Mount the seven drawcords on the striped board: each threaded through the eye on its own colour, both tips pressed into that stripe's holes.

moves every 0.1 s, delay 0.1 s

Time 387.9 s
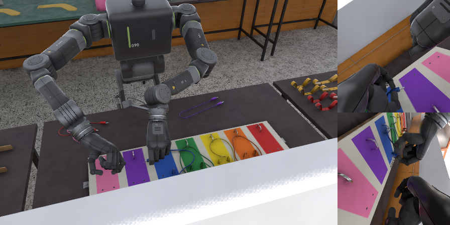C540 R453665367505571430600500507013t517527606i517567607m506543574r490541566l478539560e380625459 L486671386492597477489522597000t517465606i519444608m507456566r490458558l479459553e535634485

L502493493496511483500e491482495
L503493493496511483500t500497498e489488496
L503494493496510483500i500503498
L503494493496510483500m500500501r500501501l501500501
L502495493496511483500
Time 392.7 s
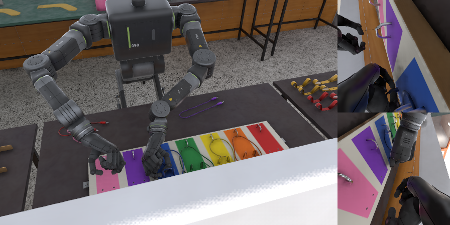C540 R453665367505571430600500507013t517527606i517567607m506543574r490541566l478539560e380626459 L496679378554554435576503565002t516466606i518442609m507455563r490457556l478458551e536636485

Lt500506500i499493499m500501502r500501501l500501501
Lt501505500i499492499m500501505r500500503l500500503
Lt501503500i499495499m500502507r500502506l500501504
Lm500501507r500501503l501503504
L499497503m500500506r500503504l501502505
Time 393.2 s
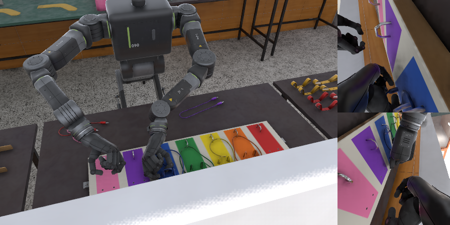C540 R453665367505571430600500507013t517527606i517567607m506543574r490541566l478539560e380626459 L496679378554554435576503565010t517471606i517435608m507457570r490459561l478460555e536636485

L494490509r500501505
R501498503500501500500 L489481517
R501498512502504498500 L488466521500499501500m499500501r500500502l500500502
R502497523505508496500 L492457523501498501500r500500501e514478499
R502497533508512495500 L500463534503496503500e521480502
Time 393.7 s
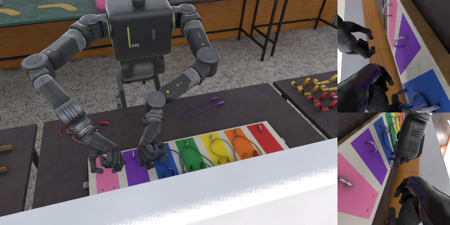C540 R453665369504572431600498503013t517527606i517567607m506543574r490541566l478539560e379625459 L492670384554554435576503565010t517471606i517435608m506456574r490460566l478461559e539634486

R502498539510514494500 L506478548505493505500t500501500e528489506
R502498541511515493500e481489510 L512490556506491507500e530498510
R502499540511516492500 L513494558506490507500i500499500e528501511
R502497538511516492500 L514496558507490507500e525502511
R502499539512516493500 L513498559507490507500t500501500e523503511
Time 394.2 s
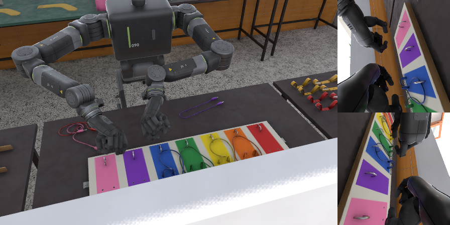C540 R453665391497584446596488475013t517527606i517567607m506543574r490541566l478539560e367620465 L496662412555565448566505575012t517472606i517434608m506457574r490460566l478461560e556629491

R502498538512516493500 L513498558507490507500
R502497538511516493500 L513497558507489507500
R502498538511516493500 L514497559508489507500
R502498538511515493500 L513497559508490507500e515504510
R502498538511515492500 L513498558507490507500e514504510
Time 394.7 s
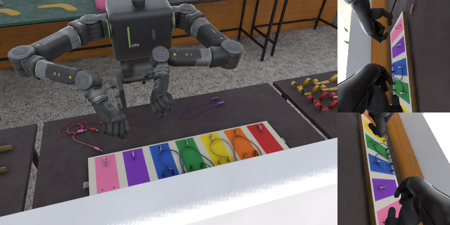C540 R453665408495593462585484450013t517527606i517567607m506543574r490541566l478539560e363621468 L501661438554576463553503585013t517473606i517434608m506457574r490460566l478461560e564631495

R502498538511516493500 L513498555507490507500e511505509
R502498538511516493500 L511498545506492505500e508504507
R502498538511515493500 L508498534504494504500e506498504
R502499538511515493500 L505499519503496502500e503495501
R502499539512515493500
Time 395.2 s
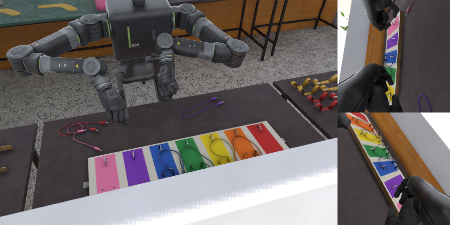C540 R454665428500598481566486426013t517527606i517567607m506543574r490541566l478539560e360622470 L506660461549584476542501591013t517473606i517434608m506457574r490460566l478461560e570632500

R502499540512516493500
R502498541511516493500
R502500541511515493500e501500499 L500499502
R502504539510514493500e502501499
R502514529508510495500
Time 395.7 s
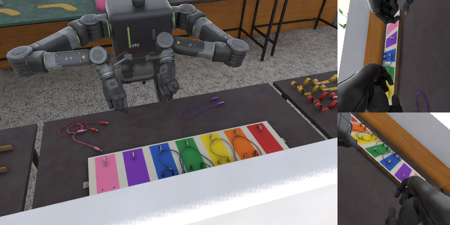C540 R455665448510600500543495410013t517527606i517567607m506543574r490541566l478539560e360623471 L506661462550584478541500591013t517473606i517434608m506457574r490460566l478461560e570631500

R502522518505506498500
R501518508
hold
R500500501
hold
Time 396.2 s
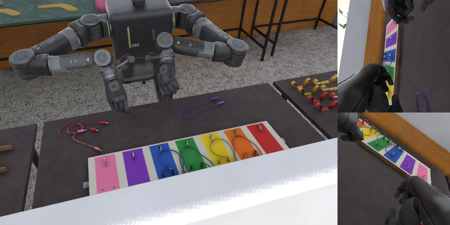C540 R455672455513599505535500406013t517527606i517567607m506543574r490541566l478539560e361627471 L506661462550584478541499591013t517473606i517434608m506457574r490460566l478461560e570631500

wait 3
R500499500
hold
hold
R501499501
hold
hold
B500497500
B500487500
B500472500
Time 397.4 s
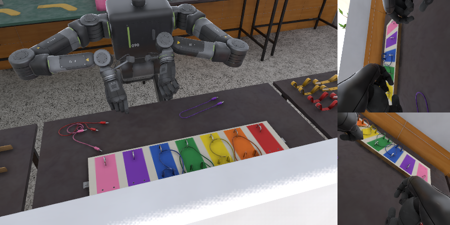C540 R455672454512599505535500407013t517527606i517567607m506543574r490541566l478539560e360627471 L506661462550584478541500591013t517473606i517434608m506457574r490460566l478461560e569631500

B500459499
B499450499
L497499500 B499444499
B499442499
B500447499
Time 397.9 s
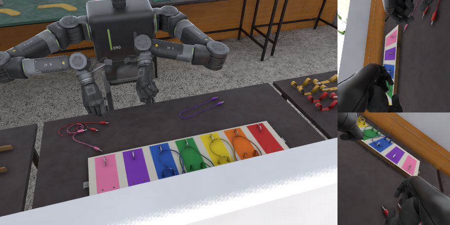C540 R430672448513599505535500406013t517527606i517567607m506543574r490541566l478539560e339627466 L481660455550584478541500591013t517473606i517434608m506457574r490460566l478461560e548631494

B500454500
B500466500
B499480500
hold
hold
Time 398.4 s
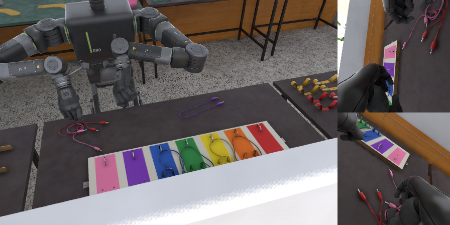C540 R412672443513599505535500406013t517527606i517567607m506543574r490541566l478539560e319627459 L463661450550584478541499591013t517473606i517434608m506457574r490460566l478461560e528631488

hold
hold
hold
hold
hold
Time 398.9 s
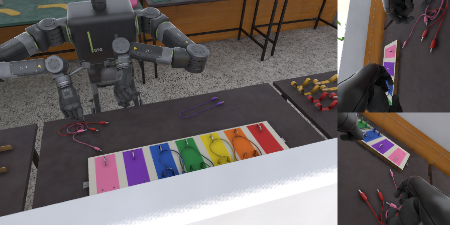C540 R412672443513599505535500406013t517527606i517567607m506543574r490541566l478539560e318627460 L463661450550584478541499591013t517473606i517434608m506457574r490460566l478461560e528631488

hold
hold
Rt508504502i499506504m500500503r500500501
Rt532520501i497530509m499506525r500499512l501499503
Rt546538492i501552505m497543550r497516542l498504523
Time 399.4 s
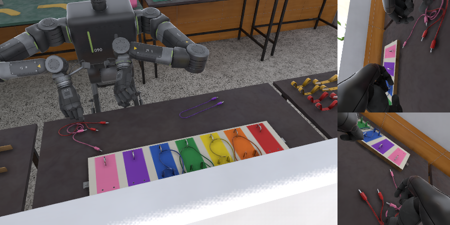C540 R413672443513599505535500406013t528532609i516576613m506543581r490540568l479538560e318627460 L464661450550584478541500591013t517473606i517434608m506457574r490460566l478461560e528631488

Rt540553478i508563489m498597533r493563552l489534544
Rt515557467i508546481m499602502r493597524l484572531
Rt490544472i509524484m502569478r495587490l485578503
Rt488524482i505506495m501515490r500538485l489544489
Rt491505499i501495505m500498501r500510492
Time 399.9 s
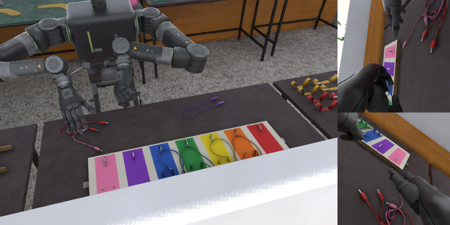C540 R413672443513599505535500406029t559602574i526642599m504650606r483638604l462615593e318627460 L464661450550584478541500591013t517473606i517434608m506457574r490460566l478461560e528631488

Rt498489508i492467524m499467518r501484511l499498501
Rt492474515i490435528m500420507r503439513l502473511
Rt481461511i494418517m502405474r506408483l511435499
Rt469455499i499437503m503432455r506424452l515429472
Rt475466493i501468496m502474462r504464450l510454460
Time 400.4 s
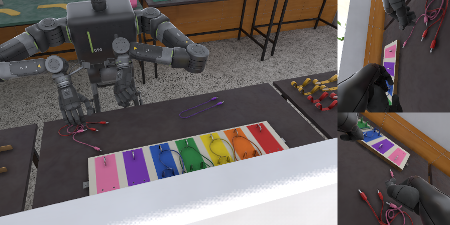C540 R413672443513599505535500406000t544573588i516568628m505555605r488557607l471567601e318627460 L464661450550584478541500591013t517473606i517434608m506457574r490460566l478461560e528631488

Rt484480494l505487469
Rt492492497i500497499m500498493l503499487
Rt496497499m500500495r500500498l501500495
R499506501t497498499i500498499l501500497
R498515500m500500498r500500499
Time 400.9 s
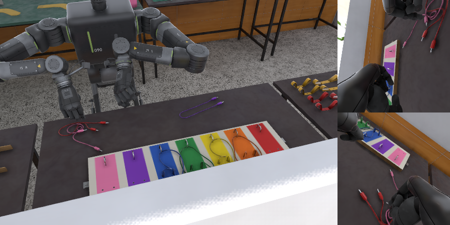C540 R413673443513599505535500406000t522545581i517548624m506544575r490540567l477539560e318627460 L464661450550584478541500591013t517473606i517434608m506457574r490460566l478461560e528631488

R498521500i500500501
R498521499
R499514500
R499506501500500500500
hold
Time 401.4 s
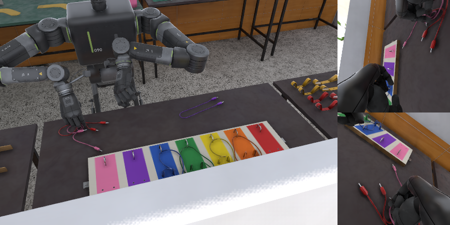C540 R412681443513599505535500406000t521544580i517547624m506543574r490540566l478539560e317631462 L464661450550584478541500591013t517473606i517434608m506457574r490460566l478461560e528631488

hold
hold
R501502500
R501505500
R499505500
R498502501
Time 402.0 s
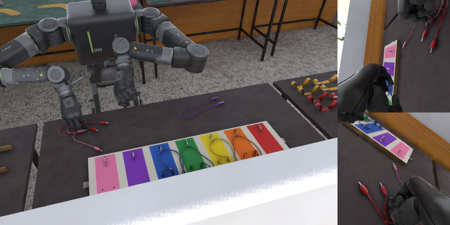C540 R412683443513599505535500406000t521544580i517547624m506543574r490540566l478539560e317632462 L464661450550584478541500591013t517473606i517434608m506457574r490460566l478461560e528631488

R496500501
R496499501
R496499501
R497499501
R497499501
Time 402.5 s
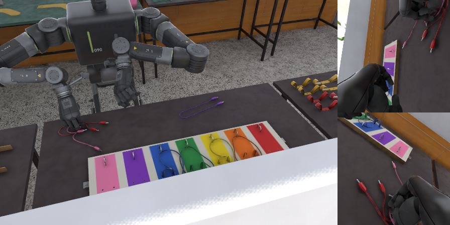C540 R409683443513599505535500406000t521544580i517547624m506543574r490540566l478539560e315631464 L464661450550584478541500591013t517473606i517434608m506457574r490460566l478461560e528631488

R497499501
hold
hold
hold
hold
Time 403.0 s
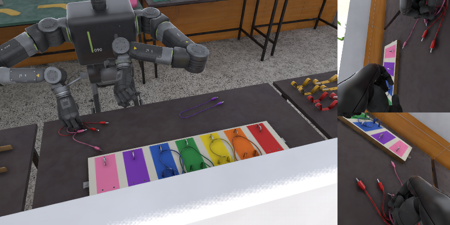C540 R408683443513599505535500406000t521544580i517547624m506543574r490540566l478539560e314631465 L464661450550584478541500591013t517473606i517434608m506457574r490460566l478461560e528631488

hold
hold
hold
hold
hold
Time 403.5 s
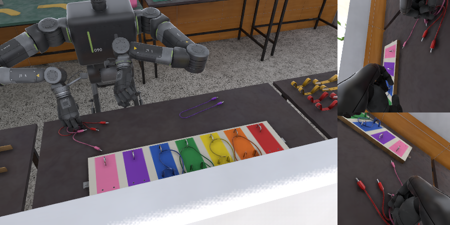C540 R408683443513599505535500406000t521544580i517547624m506543574r490540566l478539560e314631465 L464661450550584478541500591013t517473606i517434608m506457574r490460566l478461560e528631488

hold
hold
hold
hold
hold
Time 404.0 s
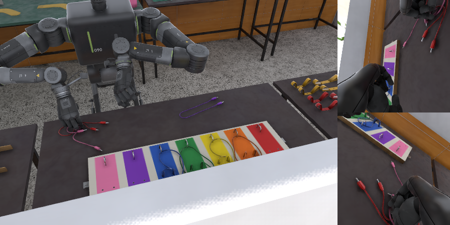C540 R408683443513599505535500406000t521544580i517547624m506543574r490540566l478539560e314631465 L464661450550584478541500591013t517473606i517434608m506457574r490460566l478461560e528631488

hold
hold
hold
hold
hold
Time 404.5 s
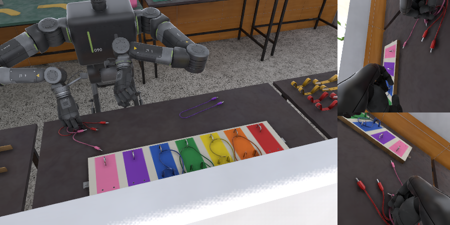C540 R408683443513599505535500406000t521544580i517547624m506543574r490540566l478539560e314631465 L464661450550584478541500591013t517473606i517434608m506457574r490460566l478461560e528631488

hold
hold
hold
hold
hold
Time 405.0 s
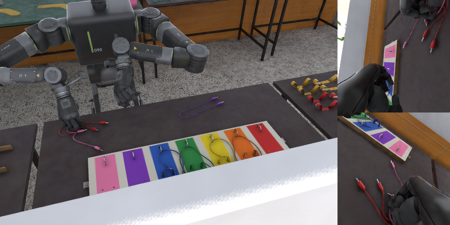C540 R408683443513599505535500406000t521544580i517547624m506543574r490540566l478539560e314631465 L464661450550584478541500591013t517473606i517434608m506457574r490460566l478461560e528631488

hold
hold
hold
hold
hold
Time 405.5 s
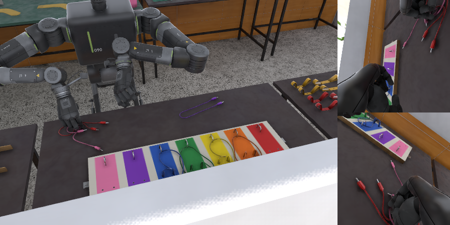C540 R408683443513599505535500406000t521544580i517547624m506543574r490540566l478539560e314631465 L464661450550584478541500591013t517473606i517434608m506457574r490460566l478461560e528631488

hold
hold
hold
hold
hold
